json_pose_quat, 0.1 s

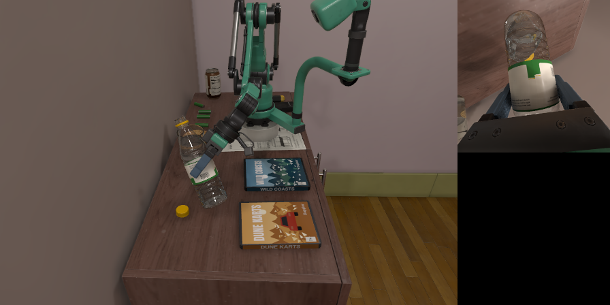R 326 233 112, 65 -12 -75, 55 75 37, 59. Camera 555 783 527, -41 -74 -54, -86 51 -4
{"arm": {"position": [0.326, 0.233, 0.112], "rotation": [0.347, 0.347, 0.868, 0.072], "gripper": 0.059}}

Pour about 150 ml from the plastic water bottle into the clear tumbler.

{"arm": {"position": [0.333, 0.254, 0.112], "rotation": [0.370, 0.272, 0.886, 0.055], "gripper": 0.056}}
